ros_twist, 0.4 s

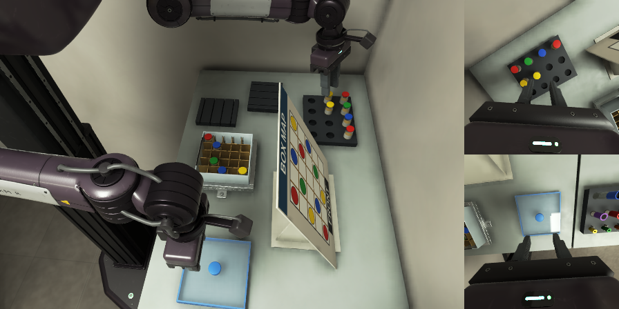R 276 -228 142, -1 0 -100, -1 -100 0, 46. L 550 248 117, 16 -12 -98, -58 -81 0, 32. Base. Camera 392 -420 708, -11 58 -80, 99 11 -5

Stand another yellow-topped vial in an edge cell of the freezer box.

right_twist: {linear: {x: -0.001, y: 0.002, z: 0.001}, angular: {x: 0.00, y: 0.00, z: 0.00}}
right_gripper: {position: 0.046}
left_twist: {linear: {x: 0.033, y: 0.017, z: -0.094}, angular: {x: -0.01, y: 0.00, z: -0.05}}
left_gripper: {position: 0.032}
cmd_vel: {linear: {x: 0.000, y: 0.000}, angular: {z: 0.000}}
